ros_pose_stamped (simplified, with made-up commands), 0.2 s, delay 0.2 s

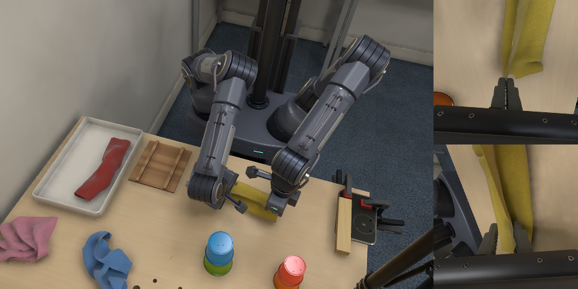R 417 21 38, -61 18 -77, 74 -21 -64, 26. L 463 164 73, -9 1 -100, -99 14 9, 2. Base. Camera 1049 124 988, -63 -16 -76, -31 95 6
right_pose: {position: {x: 0.4167, y: 0.0209, z: 0.0377}, orientation: {x: -0.752, y: -0.565, z: 0.203, w: 0.273}}
right_gripper: {position: 0.0258}
left_pose: {position: {x: 0.4629, y: 0.1643, z: 0.0732}, orientation: {x: 0.654, y: -0.755, z: -0.034, w: 0.029}}
left_gripper: {position: 0.0017}
base: {forward: 0.0000, left: 0.0000, turn_left: 0.000}

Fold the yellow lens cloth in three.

right_pose: {position: {x: 0.4119, y: 0.0030, z: 0.0352}, orientation: {x: -0.752, y: -0.564, z: 0.203, w: 0.273}}
left_pose: {position: {x: 0.4628, y: 0.1643, z: 0.0733}, orientation: {x: 0.654, y: -0.755, z: -0.033, w: 0.029}}
left_gripper: {position: 0.0028}
base: {forward: 0.0000, left: 0.0002, turn_left: 0.000}
